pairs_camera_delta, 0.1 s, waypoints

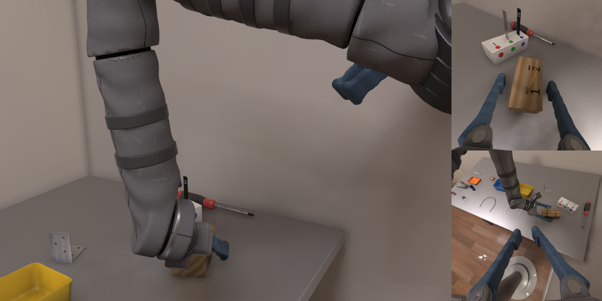R 169 -85 605, -70 70 16, -5 -27 96, 24. L -59 180 822, 10 32 94, 99 2 -11, 96. Camera 431, 0 -96 -28

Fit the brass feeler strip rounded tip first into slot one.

R: position x=+0 y=+1 z=+0 rotation rx=+0.3 ry=+0.7 rz=-0.2 | L: position x=+0 y=-4 z=-6 rotation rx=-0.1 ry=+0.0 rz=+0.0 grip=+1
